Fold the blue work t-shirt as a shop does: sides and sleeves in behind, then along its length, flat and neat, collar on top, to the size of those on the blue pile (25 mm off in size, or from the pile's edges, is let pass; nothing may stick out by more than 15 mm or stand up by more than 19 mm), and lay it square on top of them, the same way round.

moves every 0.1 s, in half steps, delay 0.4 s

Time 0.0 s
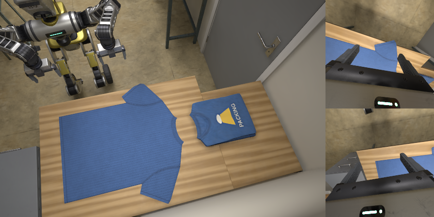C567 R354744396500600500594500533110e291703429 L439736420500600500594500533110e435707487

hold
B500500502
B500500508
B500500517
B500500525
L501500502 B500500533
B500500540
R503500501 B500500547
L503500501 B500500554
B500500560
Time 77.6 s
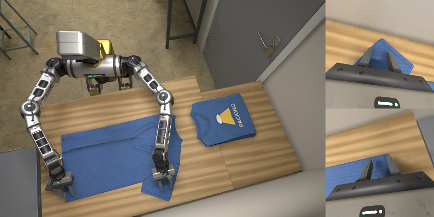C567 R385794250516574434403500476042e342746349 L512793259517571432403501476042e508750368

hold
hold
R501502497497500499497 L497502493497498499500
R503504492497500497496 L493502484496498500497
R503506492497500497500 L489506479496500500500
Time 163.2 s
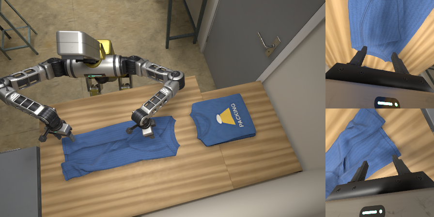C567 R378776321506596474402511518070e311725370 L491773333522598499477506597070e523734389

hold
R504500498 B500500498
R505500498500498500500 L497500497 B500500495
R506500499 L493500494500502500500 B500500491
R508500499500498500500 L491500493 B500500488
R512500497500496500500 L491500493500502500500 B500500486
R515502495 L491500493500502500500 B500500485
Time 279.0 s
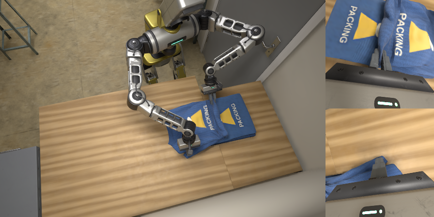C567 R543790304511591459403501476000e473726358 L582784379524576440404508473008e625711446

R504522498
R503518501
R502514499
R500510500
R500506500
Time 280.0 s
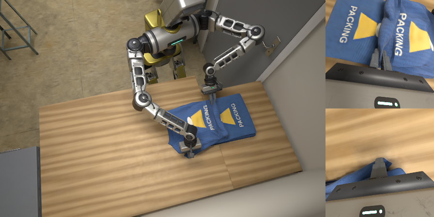C567 R546800302510591459403500477000e479733359 L582784379524576440404508473008e625711446

R496500511
R496500511
R495500513
R494500516
R494502516
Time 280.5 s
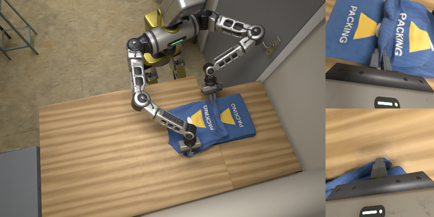C567 R545800304510591459403500477000e478733359 L582784379523576440404508473008e625711446

R496502515
R496500515500498500500
R493500514
R493500514
R495500513e493490499
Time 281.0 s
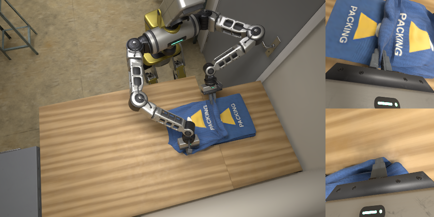C567 R544800308510591459403500477000e475732358 L582784379523576440404508473008e625711446

R497500512
R498500510
R497500508 L500500500
hold
hold
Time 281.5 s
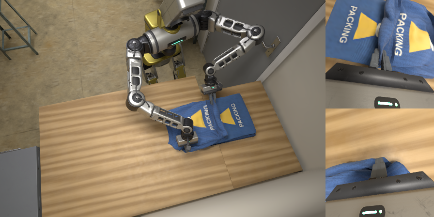C567 R542800312510591459403500476000e471730358 L582784379524576440404508473008e625711446

hold
R499502507
R497502512
R497502512
R498502510
R500502509
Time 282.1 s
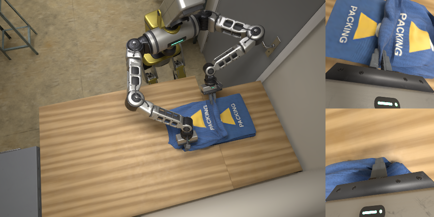C567 R542800313510591459403500476000e471730358 L582784379524576440404508473008e625711446

R499500507
hold
hold
R500500500
R500496500
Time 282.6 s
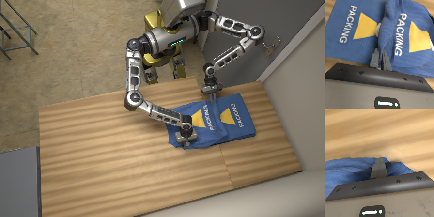C567 R541801316510591459403500476000e469730358 L582784379524576440404508473008e625711446

R501488497
R502480495
R502474495
R501472493
R501470493
R503472492500500500514
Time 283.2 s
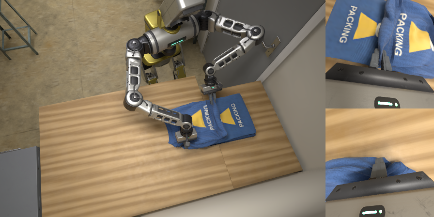C567 R541799316510591459403500476000e469729358 L582784379524576440404508473008e625711446

R506474493
R508472492500500500529
R508470492
R509472492501500502525
R511470491
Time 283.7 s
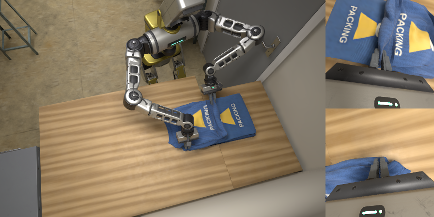C567 R542791314510591459403500476014e469726358 L582784379524576440404508473008e625711446

R512470493
R507482495
hold
R500500500
hold
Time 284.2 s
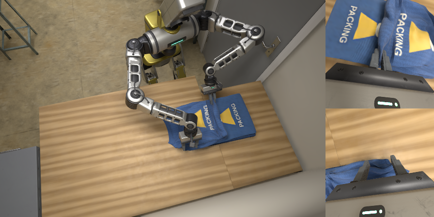C567 R544783312510591459403499476060e472723358 L582784379524576440404508473008e625711446

hold
R498500501503496501500
R499500503504488505500
R498500505506484508500
R498500505506484508500
R498500505506482508500
R499500507508480509497
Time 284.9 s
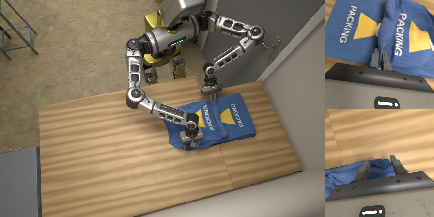C567 R545782312510591460403499475060e472722358 L582784379524576440404508473008e625711446

R497500508508478509500
R497500508508476509500
R496500506509474511500
R497500508509472511500
R497500508510472509500
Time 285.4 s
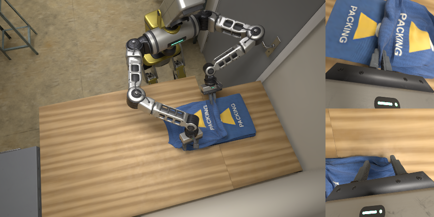C567 R544782313508594467409494459057e473722358 L582784379524576440404508473008e625711446

R497500508510472509500
R496500506510470509500
R497500508510468509500
R495500509510468509500
R495500509512468508500
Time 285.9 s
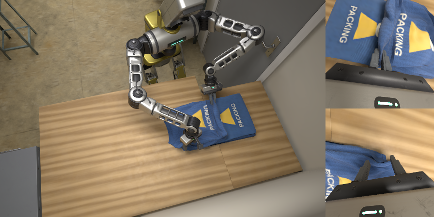C567 R543782315506597477423490437057e475722358 L582784379524576440404508473008e625711446

R496500506511468506500
R496502506511468506500
R497504508511468506500
R497506508511468504500
R494508507510468502500
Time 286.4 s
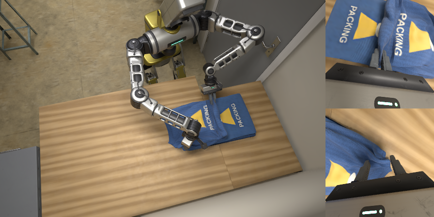C567 R542782317503599489446493416057e478723359 L582784379524576440404508473008e625711446

R494510507512470501500
R496510506512472501500
R498510505510472502500
R498512505509472500500
R498512505509474500500
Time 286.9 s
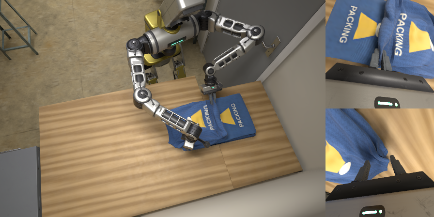C567 R541783319501600501477501403057e481725359 L582784379524576440404508473008e625711446

R496510506509476500500
R497510503508478499500
R497510503506480499500
R497510503506482499500
R497510503506484499500
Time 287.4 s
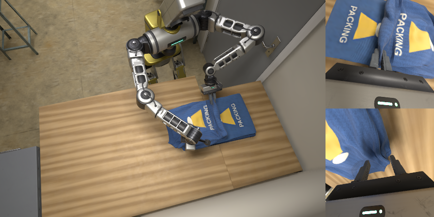C567 R540786321498599511503511401057e485728360 L582784379524576440404509473008e625711446

R497508503504486498500
R499504503502490499500
R500500500
hold
hold
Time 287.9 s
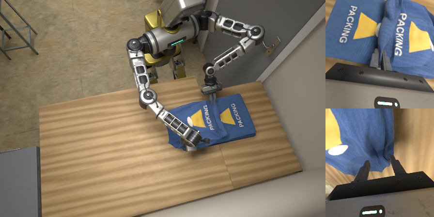C567 R539789322497599516519516403057e487729360 L582784379524576440404508473008e625711446

R500506500
R500512500
R500518500
R499522498
R499524498
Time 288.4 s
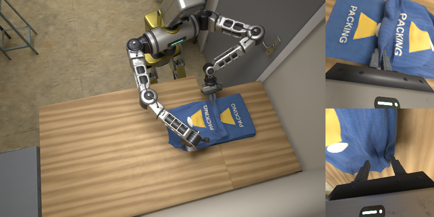C567 R539789322496599517523517404057e487730360 L582784379524576440404508473008e625711446

R500524500
R500522500
R499522498
R501518497
R502514499
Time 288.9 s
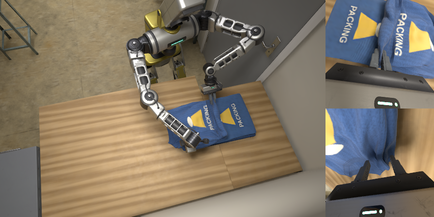C567 R539794322496599517523517404057e488732361 L582784379524576440404508473008e625711446

R500508500501500502497
R500504500501500502496
hold
R500500500500500500503
hold
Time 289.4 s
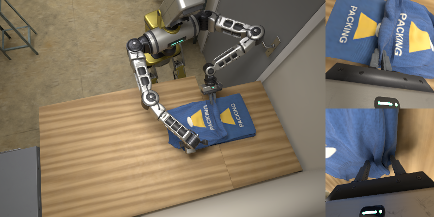C567 R539799321496599517523517404057e489735361 L582784379524576440404508473008e625711446

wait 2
R500502500
hold
R500504500
hold
R500504500
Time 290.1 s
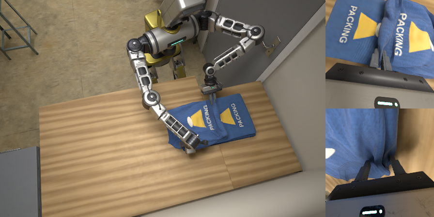C567 R539800321496598517523518404056e490735362 L582784379524576440404508473008e625711446

R500504500500500500494
R499504498
R500504496500500500490
R502504495
R502504495500500500496
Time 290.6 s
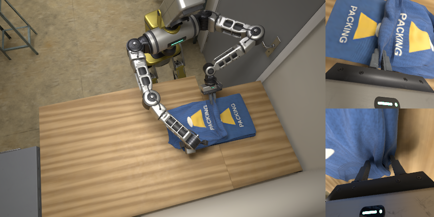C567 R539800321496598517523518404056e491736362 L582784379524576440404508473008e625711446

R502504495
R502504495500500500495
R501506493
R501504493500500500495
R501506493
